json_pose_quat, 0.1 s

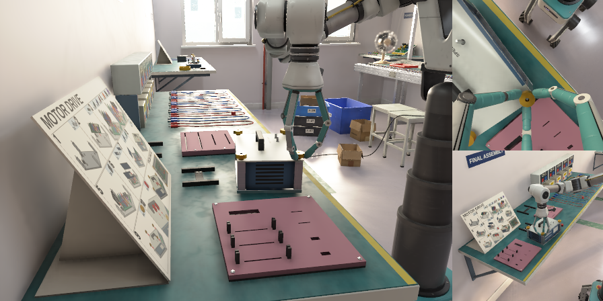R 504 85 97, 0 0 -100, -13 99 0, 19, tips 0 -17 198, 14 7 199, -14 6 199. Base. Camera 876 765 361, -27 -91 -32, -96 29 -1
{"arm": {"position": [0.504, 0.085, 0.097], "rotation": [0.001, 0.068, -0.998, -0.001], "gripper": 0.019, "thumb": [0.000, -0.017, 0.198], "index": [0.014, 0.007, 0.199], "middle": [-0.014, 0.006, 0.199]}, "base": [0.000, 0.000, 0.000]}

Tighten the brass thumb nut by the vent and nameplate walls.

{"arm": {"position": [0.504, 0.085, 0.098], "rotation": [0.001, -0.092, -0.996, -0.001], "gripper": 0.004, "thumb": [0.000, 0.001, 0.192], "index": [-0.009, -0.006, 0.189], "middle": [0.007, -0.007, 0.190]}}
